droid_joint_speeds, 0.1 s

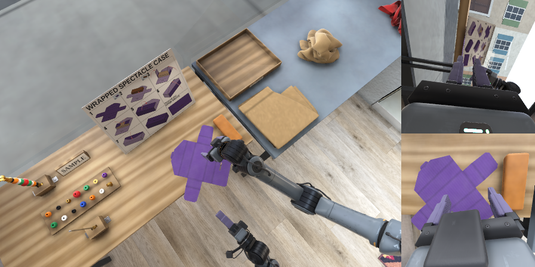R joints 45 9 -2 75 6 -93 9, 718 -345 909, 44 -15 -88, -32 -95 0, 85. L joints 37 8 -88 83 56 -28 -61, 574 -108 840, 95 -32 0, 0 0 100, 24. Torso joints 311. Base. Camera 652 -84 1872, 13 -29 -95, -91 -42 0

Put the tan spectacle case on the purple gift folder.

[0.00, 0.01, 0.01, 0.00, -0.01, 0.00, -0.01, 0.09, 0.00, -0.04, 0.00, -0.03, 0.00, 0.00, 0.00, 0.75, 0.000, 0.000, 0.000, -0.11]
